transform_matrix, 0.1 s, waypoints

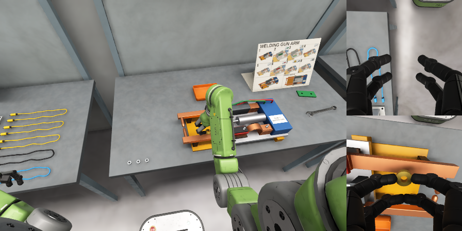R 485 -231 119, 6 0 -100, -14 99 -1, 19, tips 19 -18 130, 18 18 130, -18 5 128, -18 -7 128. L 303 535 183, 0 0 -100, -100 0 0, 45, tips 18 31 147, 18 -30 147, -18 -30 147, -18 30 147. Base. Head -9 54. Camera 105 -10 806, 57 -9 -81, -15 -99 0
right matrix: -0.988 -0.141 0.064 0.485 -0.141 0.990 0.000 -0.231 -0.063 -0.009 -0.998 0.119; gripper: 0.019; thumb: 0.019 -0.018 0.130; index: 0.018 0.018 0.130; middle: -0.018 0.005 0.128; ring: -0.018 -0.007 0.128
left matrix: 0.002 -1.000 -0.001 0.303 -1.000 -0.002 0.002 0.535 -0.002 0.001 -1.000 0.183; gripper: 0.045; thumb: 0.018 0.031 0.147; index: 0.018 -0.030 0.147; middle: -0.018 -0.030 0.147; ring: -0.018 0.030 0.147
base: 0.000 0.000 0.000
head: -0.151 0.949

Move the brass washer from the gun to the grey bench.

right matrix: -0.934 -0.351 0.064 0.470 -0.350 0.936 0.022 -0.159 -0.067 -0.002 -0.998 0.108; gripper: 0.005; thumb: 0.019 -0.012 0.127; index: 0.018 0.007 0.125; middle: -0.018 -0.001 0.125; ring: -0.018 -0.001 0.125
left matrix: 0.013 -1.000 -0.001 0.303 -1.000 -0.013 -0.002 0.534 0.002 0.001 -1.000 0.183; index: 0.018 -0.031 0.147; middle: -0.018 -0.031 0.147; ring: -0.018 0.031 0.147
base: 0.000 0.001 0.000
head: -0.146 0.949
